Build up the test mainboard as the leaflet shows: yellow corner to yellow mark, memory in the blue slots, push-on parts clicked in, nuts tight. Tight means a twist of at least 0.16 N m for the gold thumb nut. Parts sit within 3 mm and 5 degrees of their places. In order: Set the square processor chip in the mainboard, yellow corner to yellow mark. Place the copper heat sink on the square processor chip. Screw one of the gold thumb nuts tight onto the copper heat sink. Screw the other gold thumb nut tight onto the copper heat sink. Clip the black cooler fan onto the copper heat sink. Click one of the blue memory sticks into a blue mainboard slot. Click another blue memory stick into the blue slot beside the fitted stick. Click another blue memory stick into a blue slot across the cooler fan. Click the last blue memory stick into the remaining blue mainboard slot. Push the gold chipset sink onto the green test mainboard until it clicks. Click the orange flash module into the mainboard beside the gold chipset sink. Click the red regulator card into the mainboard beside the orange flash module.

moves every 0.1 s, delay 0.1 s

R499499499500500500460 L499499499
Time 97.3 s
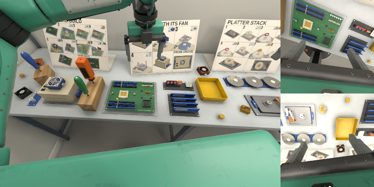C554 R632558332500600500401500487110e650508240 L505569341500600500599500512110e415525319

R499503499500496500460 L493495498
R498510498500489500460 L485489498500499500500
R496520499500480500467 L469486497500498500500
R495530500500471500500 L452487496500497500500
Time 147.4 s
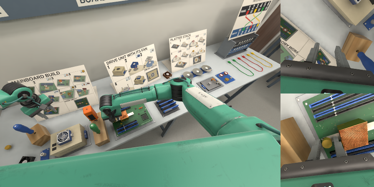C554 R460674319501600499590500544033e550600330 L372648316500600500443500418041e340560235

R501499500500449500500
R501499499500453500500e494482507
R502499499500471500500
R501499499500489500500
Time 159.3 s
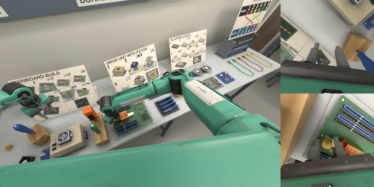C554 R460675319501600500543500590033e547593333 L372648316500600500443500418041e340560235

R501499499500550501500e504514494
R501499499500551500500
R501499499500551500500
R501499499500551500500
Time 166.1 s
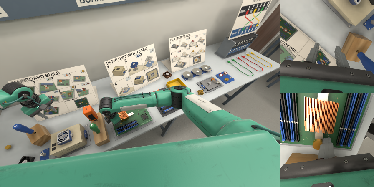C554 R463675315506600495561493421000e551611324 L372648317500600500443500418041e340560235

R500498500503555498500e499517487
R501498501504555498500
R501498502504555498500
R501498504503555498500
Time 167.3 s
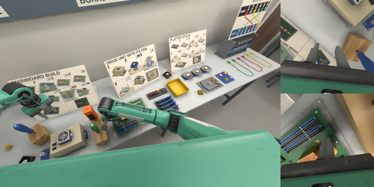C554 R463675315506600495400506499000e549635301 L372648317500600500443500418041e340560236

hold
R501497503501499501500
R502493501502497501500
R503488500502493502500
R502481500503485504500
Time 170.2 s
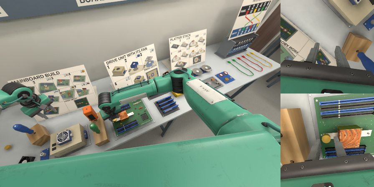C554 R460667320500600501582499557034e549591334 L372648316500600500443500418041e340560235

R500499501500474500500
R501499499500486500500
hold
hold
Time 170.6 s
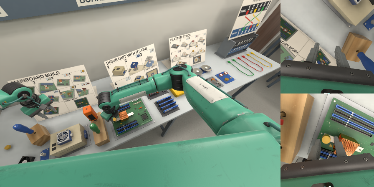C554 R460667321500600500553500585034e548588335 L372648316500600500443500418041e340560235

hold
hold
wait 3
R502505497
R502511496500500499500
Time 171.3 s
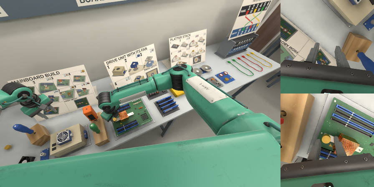C554 R460667320500600501553500585034e548588336 L372648316500600500443500418041e340560235

R501513497
R501512498
R501507499
hold
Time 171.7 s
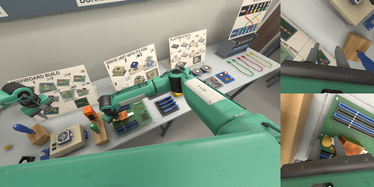C554 R460673320501600500553499585034e547591334 L372648316500600500443500418041e340560235

hold
hold
R501499499500523500466e500504498
R501499499500546500500
R501499499500554501500
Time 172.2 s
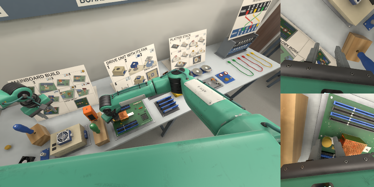C554 R460673319501600500571499571024e547592334 L372648316500600500443500418041e340560235

R501499500501554501500
R501499500501555501500
R501499500501555501500
R502498500500554501500e503516492
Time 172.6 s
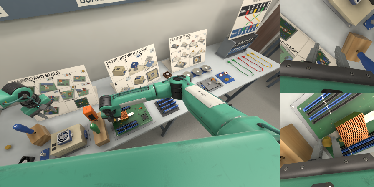C554 R460673319501600500599499487023e550602330 L372648316500600500443500418041e340560235

R502498500500554501500
R502498500501555501500
R502498500501555501500
R502498500501555501500
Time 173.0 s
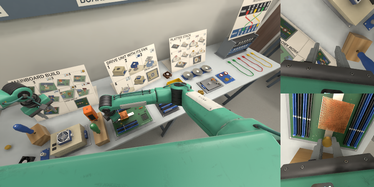C554 R460673319501600500558499419023e552610325 L372648316500600500443500418041e340560235

R502498500501555501500
R502498499501554501500e500518486
R502497499501554501500
R502497499500555500500
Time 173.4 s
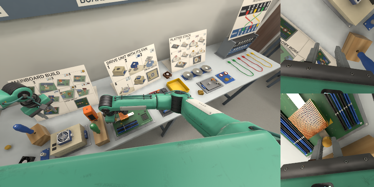C554 R460674320501600500481500402023e552619318 L372648316500600500443500418041e340560235

R502497499500555500500
R502497499501554501500
R502497498501554501500e495518480
R502497498500555501500
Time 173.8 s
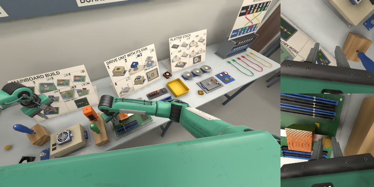C554 R460674320501600500421501438023e551626311 L372648316500600500443500418041e340560235

R501496498500551501500
R501496498500532501500
hold
hold
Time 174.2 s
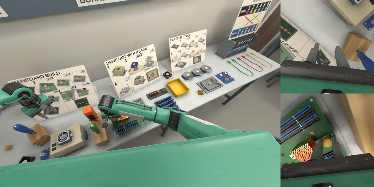C554 R460674320501600500400501493023e549633303 L372648316500600500443500418041e340560235

hold
R501499499500500500500
hold
hold
hold
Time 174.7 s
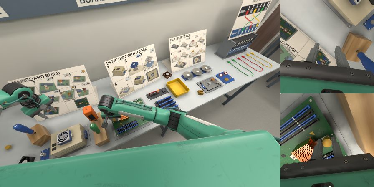C554 R460674320501600500400501494023e549633303 L372648317500600500443500418041e340560235

R501499499500500500500
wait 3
R501498499500477500510
R501497498500456500500
R501497498500449500500
R501498498499449500500
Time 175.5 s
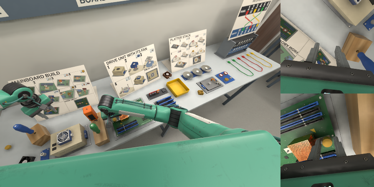C554 R460674320501600501407501463033e550630307 L372648317500600500443500418041e340560235

R501499499499449499500
R501499499500449499500e501477522
R501499499500448500500
R502499499500448500500
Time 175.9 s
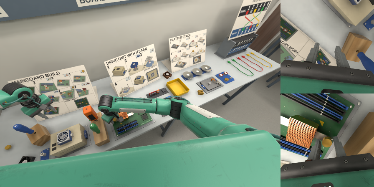C554 R460673320501600500459501409033e551622316 L372648316500600500443500418041e340560235

R501499499500449500500
R501499499499449499500
R501499499499449499500
R501499499500449500500
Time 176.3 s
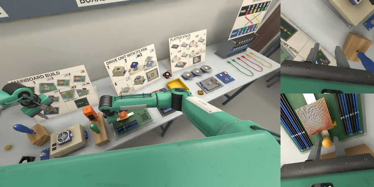C554 R460673320501600500534500406033e551613323 L372648316500600500443500418041e340560235

R501499499500449500500
R502499499500449500500
R502499499500449500500
R501499499500449499500
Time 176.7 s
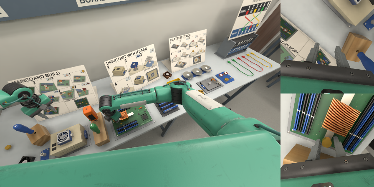C554 R460673320501600500590499456033e550605328 L372648316500600500443500418041e340560235

R501499499499449499500
R501499499499448500500
R501499499500448500500
R501499499500452500500
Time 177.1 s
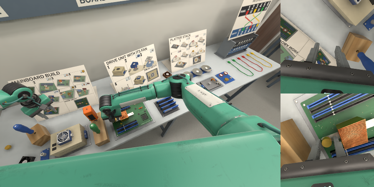C554 R460673320501600500595499531033e549598332 L372648316500600500443500418041e340560235

R502499500500471500500
R501499500500490500500
hold
hold
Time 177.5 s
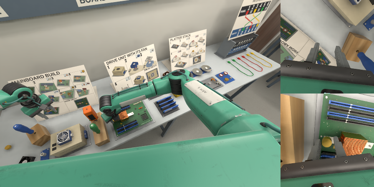C554 R460673320501600500571499570033e548594333 L372648316500600500443500418041e340560235

R501499499500522500467e500504498
R501499499500544501500
R501499499500552501500
R502499500501552501500
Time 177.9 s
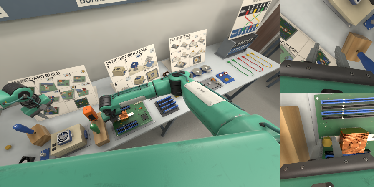C554 R460673319501600500590499544023e548596332 L372648316500600500443500418041e340560235

R502499500501553500500
R502499500500553500500e502516492
R502499500500553501500
R502499500500552501500
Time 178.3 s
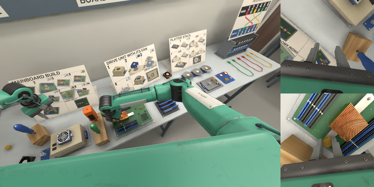C554 R460673320501600500595499468023e550604329 L372648316500600500443500418041e340560235

R502499500501552501500
R502498500501553501500
R502498499501553501500
R502498499501553501500e500517487
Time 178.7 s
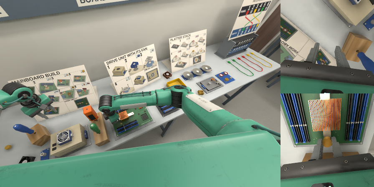C554 R460673320501600500544500410023e552612324 L372648316500600500443500418041e340560235

R502498499500553501500
R502498499500552501500
R502498499501552500500
R502497499500549500500
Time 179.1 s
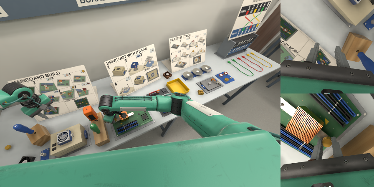C554 R460674320501600500468500405023e552620317 L372648316500600500443500418041e340560235

R502497499500531500500
hold
hold
hold
